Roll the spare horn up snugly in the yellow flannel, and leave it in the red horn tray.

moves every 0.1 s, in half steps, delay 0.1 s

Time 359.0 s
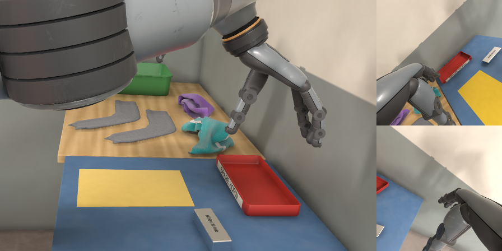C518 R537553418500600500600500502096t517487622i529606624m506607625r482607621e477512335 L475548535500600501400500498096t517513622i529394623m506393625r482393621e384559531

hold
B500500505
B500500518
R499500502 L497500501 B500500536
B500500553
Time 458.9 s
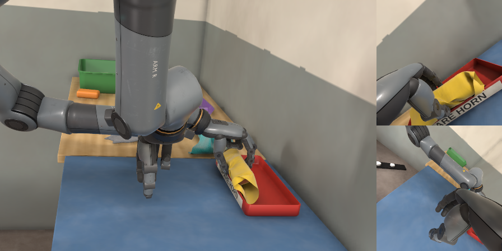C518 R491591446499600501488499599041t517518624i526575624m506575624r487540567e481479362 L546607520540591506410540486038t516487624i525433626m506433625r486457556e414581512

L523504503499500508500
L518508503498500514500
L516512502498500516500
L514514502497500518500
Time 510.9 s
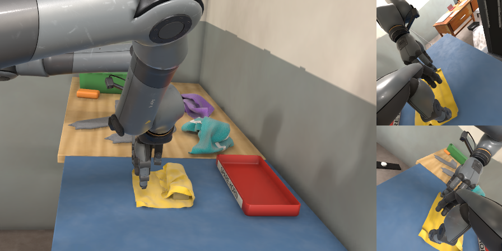C518 R488608490500600501488499599044t517516624i526577624m506577624r487540567e491507394 L482606522500600499481501598061t517492624i527415625m506415625r487460567e394560535

R500508500t500501500m500500501 L502508501t500495500i500504500m500504500
R502522501t500508499i500497500m500497499r500500499 L504522502t500490500i499510500m500505500
R503534499500502500500t500501500i500500501m500499500r500501500 L506534502502502501500t500495500i500505500m500505500
R503538499t500508499i500496500m500496499r500500499 L507538503t500496500i500505500m500505500
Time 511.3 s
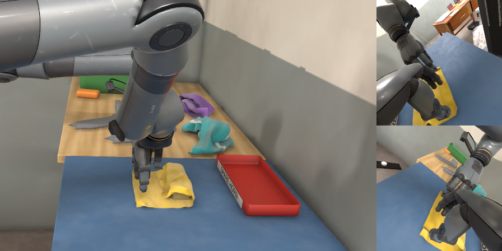C518 R488612490500600501488499599039t517520623i526576624m506576624r487540566e492510394 L482610522500600499481501598049t517486624i526421625m506419625r487460567e394561534

R503536499t500498500i500499500m500500501r500500501 L506536502t500497500i500503500m500505500
R501528503 L502530501t500496500m500502500
R499526502i500501500m500501500 L498526499t500501500m500501500
R499524502 L498524499t500498500i500502500m500502500
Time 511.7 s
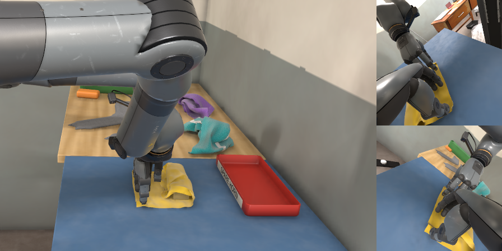C518 R488619490500600500488500599039t517520623i526574625m506575625r487540567e493518394 L483617523500600499482501598042t517482624i526425625m506424625r487460567e396563533

R499520502 L501522498t501489498i500506499m500507498r500500498
R501516498 Lt500499500i500501500m500501500r500501500
L501514498t500494500i500502500m500501500r500500499
Lt500493499i500503500m500501500r500500497
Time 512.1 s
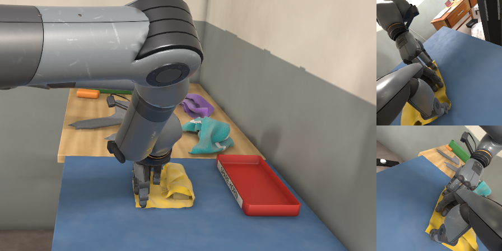C518 R488620491500600501488499599041t516518623i526575625m506575624r487540567e493520394 L483619523500600500482500598037t517481623i526428624m506427624r487460566e396564532

Rt501501501 Lt500495500i500502500
Rt501504501i500496500m500496500 Lt500489498i500505499m500504499r500500497
R502516501t501505500i500495500m500495500 L500514500502500501500t502479495i499510498m500509498r500499498
R501516503t501505500i500495500 L501514498t503467489i499516496m500514495r500500497
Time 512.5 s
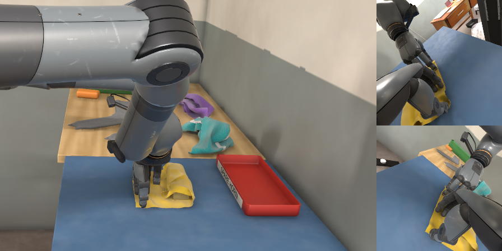C518 R488620491500600500489500599038t516519624i526573625m506573624r487540567e493520395 L483619523500600501482499598029t517476623i526431624m506430623r487460562e396564532

R502516505i500495500m500495500 L502512501t503473490i499515496m500513495r500500497
R502516505502500501500i499494500m500495500 L501512503497500501500t502484494i499514497m500510497r500500497
R502514505t501506500i499494500m500495500 L500508504i499512497m500507499r500499498
R504512506502500501500i499493499m500495500 L501506503t501490497i499513497m500507499r500499498
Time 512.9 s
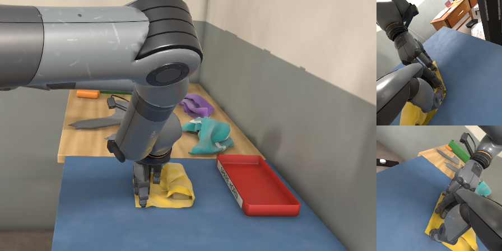C518 R488620491501600501489499599034t516518624i526570625m506567624r487540567e493520395 L483619521500600500482500598000t519452616i525439623m506443620r487459559e397565532

R504510506504500502500t501507500i499492499m500495500 L504506502499500502500t501488495i499515495m500508497
R502510505i499493499m500495500 L504504500497500501500t501487494i499516495m500509497r500499499
R502508505t500508499i500495500m500495500 L503504497t502486493i499517494m500510496
R504508506t500508499i500496500m500495500 L503502499t502485493
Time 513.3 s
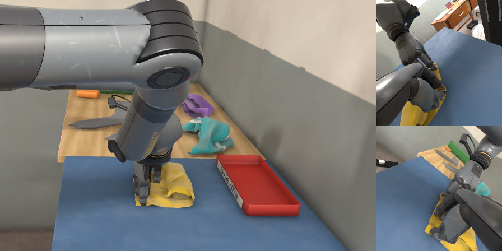C518 R488620492500600502489498599024t516521624i525562624m506561625r487540567e493521395 L484619521500600499482501598000t519452617i525440624m506445621r487458557e397565532

R503506508t500508499i500496500m500495500 L503502499t502484493i499517494m500510496
Ri500496500m500495500 L503502497
R502504505t501505500i500496500m500495500 L504502495t502483492i498519493m500510495
R504504506t501505500i500495500m500495500e495498511 L504502495t502482491m500511494
